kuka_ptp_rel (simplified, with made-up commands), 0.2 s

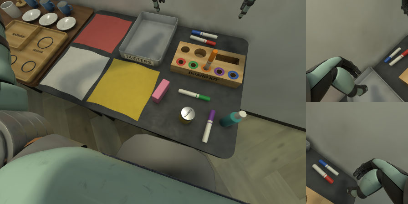R joints 105 52 -83 83 93 -80 96, 659 -127 201, 1 10 -99, 98 -18 0, 30, tips 13 18 105, 18 60 105, 3 61 105. L joints 111 65 -96 98 83 -53 80, 638 157 203, 13 -12 -98, -98 11 -14, 30, tips 13 -18 104, 17 -61 105, 3 -61 105. Torso joints 193. Base. Head 17 57. Camera 154 21 487, 34 16 -93, 29 -96 -6

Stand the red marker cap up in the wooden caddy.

R: PTP_REL {A1 -1.91, A2 -3.01, A3 -0.30, A4 -3.27, A5 -2.54, A6 2.09, A7 -0.61}
R: GRIP(30.2)
L: GRIP(30.5)
